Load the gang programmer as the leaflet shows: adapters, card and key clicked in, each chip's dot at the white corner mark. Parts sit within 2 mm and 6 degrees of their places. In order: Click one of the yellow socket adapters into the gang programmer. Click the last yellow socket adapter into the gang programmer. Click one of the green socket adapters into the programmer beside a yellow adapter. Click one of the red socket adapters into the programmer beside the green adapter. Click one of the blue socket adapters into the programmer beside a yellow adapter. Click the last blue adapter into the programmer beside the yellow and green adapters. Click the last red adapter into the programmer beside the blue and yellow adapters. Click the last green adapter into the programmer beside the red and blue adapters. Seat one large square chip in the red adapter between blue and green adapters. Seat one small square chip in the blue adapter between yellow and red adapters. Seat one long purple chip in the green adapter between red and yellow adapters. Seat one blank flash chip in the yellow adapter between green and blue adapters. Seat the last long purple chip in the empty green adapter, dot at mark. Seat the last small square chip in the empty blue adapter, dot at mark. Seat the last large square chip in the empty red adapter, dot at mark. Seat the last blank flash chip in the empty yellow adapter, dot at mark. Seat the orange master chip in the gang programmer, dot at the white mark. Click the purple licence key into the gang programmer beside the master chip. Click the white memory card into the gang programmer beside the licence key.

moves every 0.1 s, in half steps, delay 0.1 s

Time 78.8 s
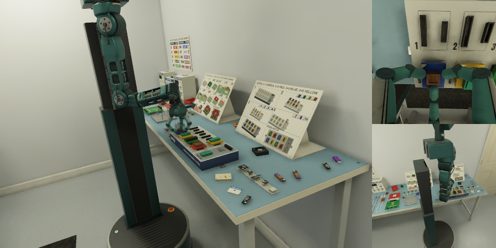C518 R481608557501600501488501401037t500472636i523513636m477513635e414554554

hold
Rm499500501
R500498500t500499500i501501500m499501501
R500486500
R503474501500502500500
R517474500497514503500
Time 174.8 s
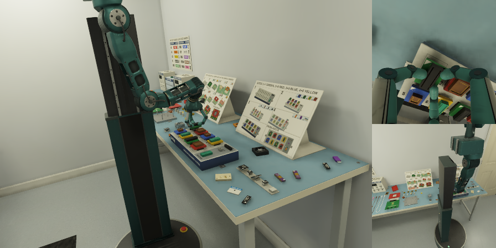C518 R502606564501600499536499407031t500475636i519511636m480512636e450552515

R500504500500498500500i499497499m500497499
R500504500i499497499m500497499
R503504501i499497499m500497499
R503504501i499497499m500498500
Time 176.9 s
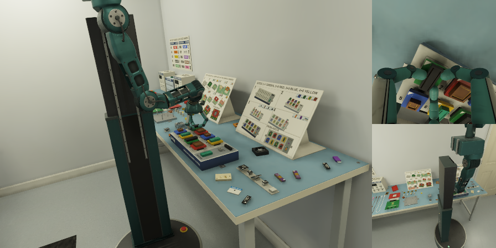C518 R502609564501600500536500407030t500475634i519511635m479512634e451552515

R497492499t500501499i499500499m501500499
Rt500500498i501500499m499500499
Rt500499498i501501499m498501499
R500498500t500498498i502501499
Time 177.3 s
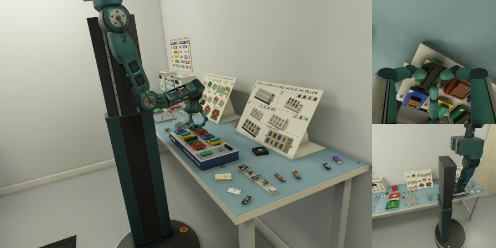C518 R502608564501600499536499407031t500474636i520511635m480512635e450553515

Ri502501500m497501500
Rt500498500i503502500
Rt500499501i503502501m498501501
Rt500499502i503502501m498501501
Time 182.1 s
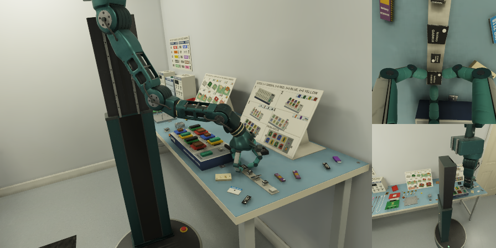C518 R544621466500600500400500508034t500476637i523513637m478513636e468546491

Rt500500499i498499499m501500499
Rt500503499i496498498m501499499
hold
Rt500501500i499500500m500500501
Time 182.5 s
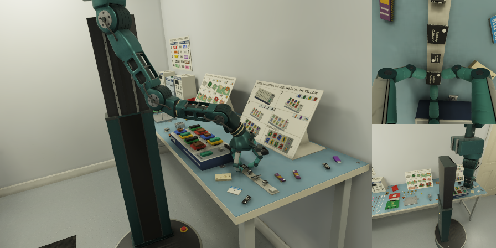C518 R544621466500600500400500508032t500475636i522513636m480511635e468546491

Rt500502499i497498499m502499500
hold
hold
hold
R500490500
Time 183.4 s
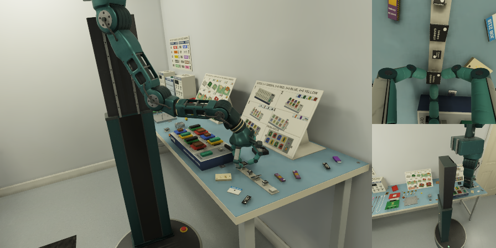C518 R545616468499600500400499505032t500475636i522512637m481511636e467547492

R513468612496440512500
R508478626494430515500
R503482626494428515500
R495486627496428512500
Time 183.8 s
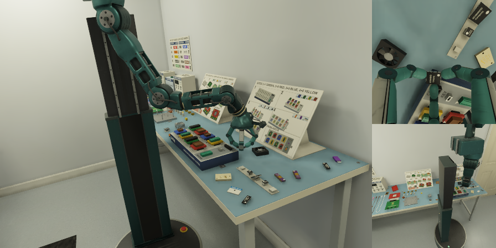C518 R547608489492599494407490464032t500475636i522512637m481511636e471546499

R488486625497428510500
R482486625498426507500
R478488624500426506500
R472488622500426506500
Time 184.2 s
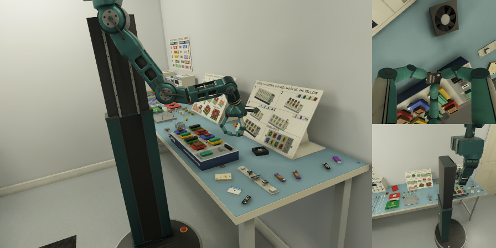C518 R545605517490598484441482421032t500475636i522512637m481511636e475544508

R465488620502428506500
R458488618504428505500
R453488616504426505500
R445488615506426504500
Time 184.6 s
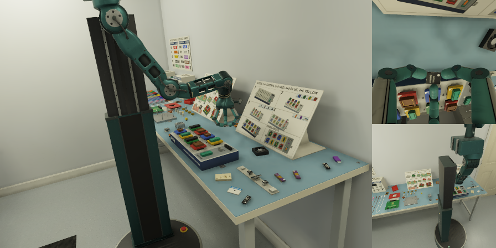C518 R539602544497598481494481402032t500475636i522512637m481511636e476542518

R438488615508428506500
R432486608508430506500
R424486605510430505500
R418486600511430507500
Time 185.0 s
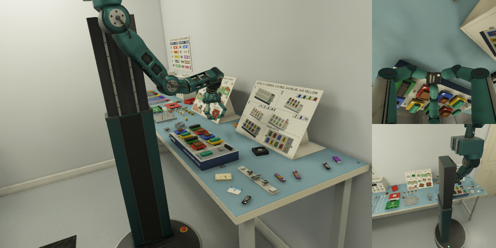C518 R526599569504599485548485414032t500475636i522512637m481511636e475540529

R412486594511430509500
R409486585513434508500
R412488575513440508500
R423488559511450507500
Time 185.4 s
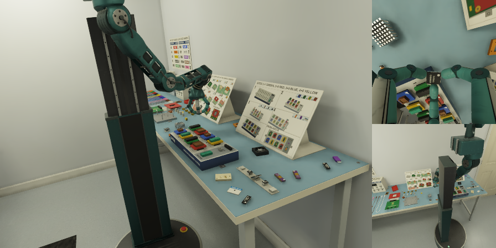C518 R507596591504600496586495450032t500475636i522512637m481511636e471538539

R439490543509462507500
R462494524504478505500
R482498510501490504500
R493498505
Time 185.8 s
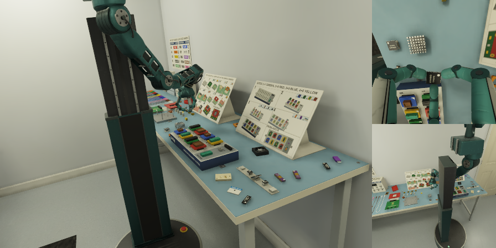C518 R493594601500600503597501477032t500475636i522512637m481511636e468537545

hold
hold
R500500500500500500500
B501500500
B507500502
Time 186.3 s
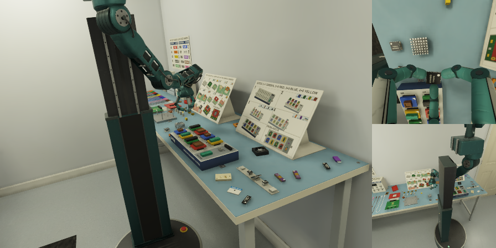C518 R492594602499600503598502479032t500475636i522512637m481511636e468537546

R501500497 B517500505
R502500495 B530500508
B541500511
B550501514
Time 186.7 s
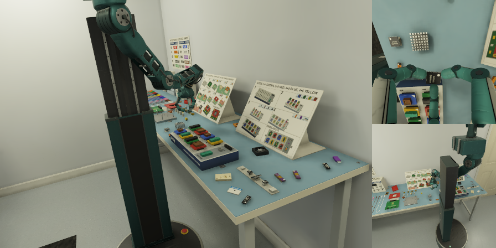C518 R493595597499600503598501480032t500475636i522512637m481511636e470537539

B557501517
B561501516
B562501516
B561501517
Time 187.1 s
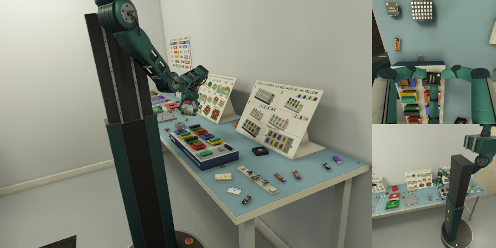C518 R499594576499600503599502485032t500475636i522512637m481511636e478537518

B558501516
B552501514
B543501511
B533500508
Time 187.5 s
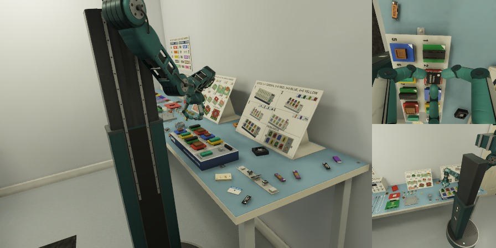C518 R505594555498600503599502490032t500475636i522512637m481511636e487537497

B521500505
B509500503
hold
hold
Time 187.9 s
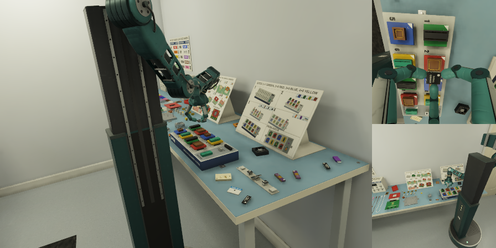C518 R508594546498600504600502491032t500475636i522512637m481511636e491537488

hold
hold
hold
hold
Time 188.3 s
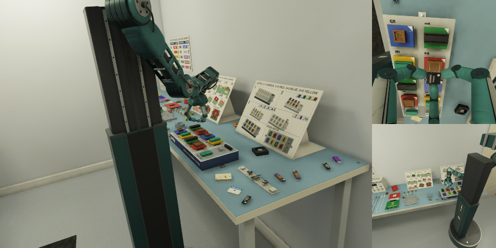C518 R508594548499600503600502491032t500475636i522512637m481511636e491537489

hold
hold
hold
hold
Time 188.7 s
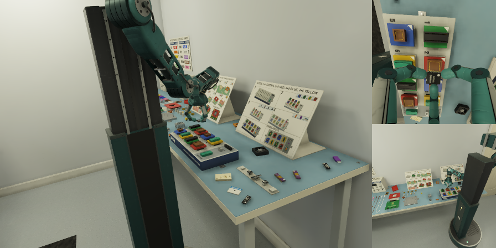C518 R508594547498600503600502491032t500475636i522512637m481511636e491537488

hold
hold
R501502502497500499500
R499506504497498497500
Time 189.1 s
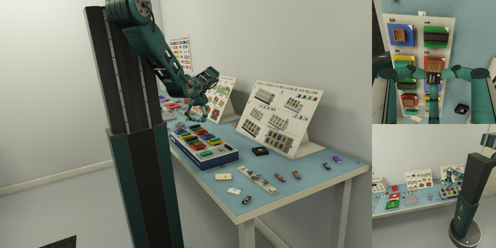C518 R508594547498600503600502491032t500475636i522512637m481511636e491537488

R499510504497498497500
R499520503497498497500
R499526503497498497500
R500528500
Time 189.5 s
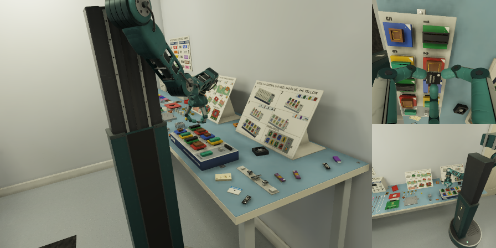C518 R508597548501600501600500493032t500475636i522512637m481511636e491535490

R500528500499500498500
R500524500
R500516500
R499508498
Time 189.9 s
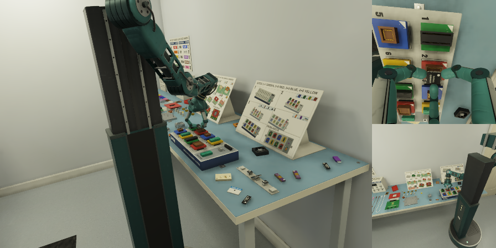C518 R508603548502600499600498493032t500475636i522512637m481511636e491535491

hold
hold
hold
hold
R502502499
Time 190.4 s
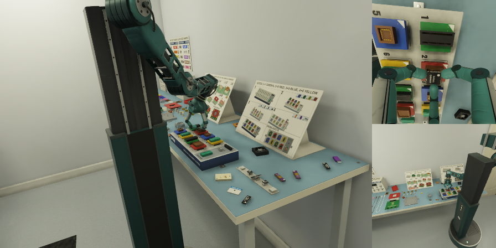C518 R508604548502600499600498493032t500475636i522512637m481511636e491535491

R502506499498500501500
R502506499
R500506500
R499506498
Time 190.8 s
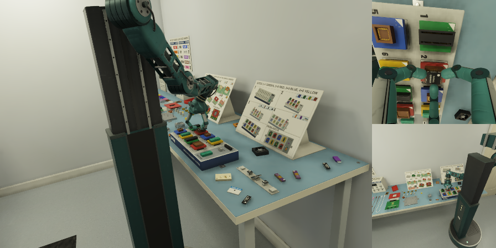C518 R508605548501600499600498493032t500475636i522512637m481511636e491534492

R499504498
R500502500
hold
hold
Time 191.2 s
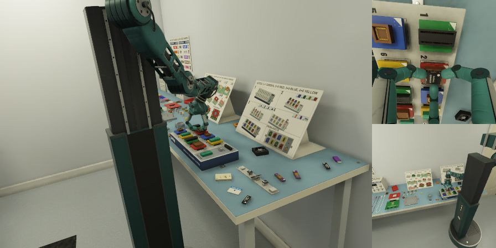C518 R508606548502600499600498493032t500475636i522512637m481511636e491534492

R500500500i498498499
Rt500501500i499499500m501500500
Rt500499500i501500500m499500500
Rt500498500i501501500m499501500
Rt500497500i502501500m498501500
Rt500497500i503502500m497502500
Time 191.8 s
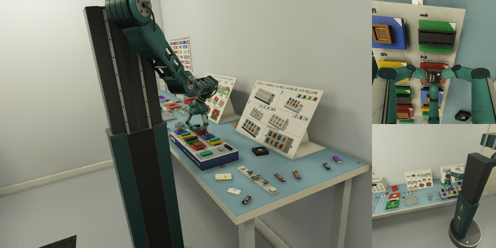C518 R508606548502600499600498493033t500474636i522513637m480511636e491534492

Rt500496500i504502500m496502500
Rt500496500
hold
Rt500499500
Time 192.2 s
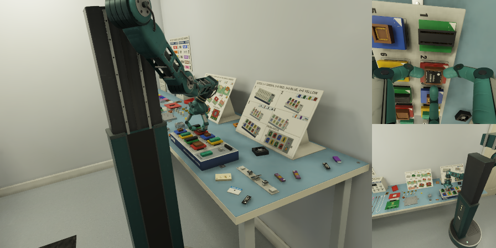C518 R508606548501600499600498493041t500469636i525515636m477514636e491534492

Rt500501500
hold
Ri501501500
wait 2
R500490500
R503480497t500504500i498499500m502499500
R521472486502506499500t500506500i496498500m503498500
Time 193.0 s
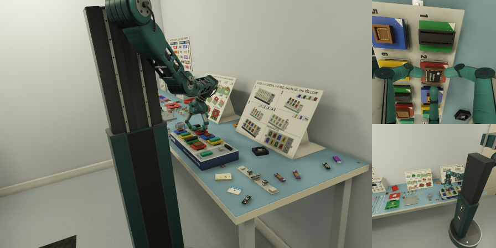C518 R508605548502600499600498493042t500470636i526515636m476514636e491534492

R545470472502516499500
R573478449502526499500t500503500i496498500
R591488428502534499500t500500499i497498499m503498499
R595496414502538499500t500505497i491495495m509495495
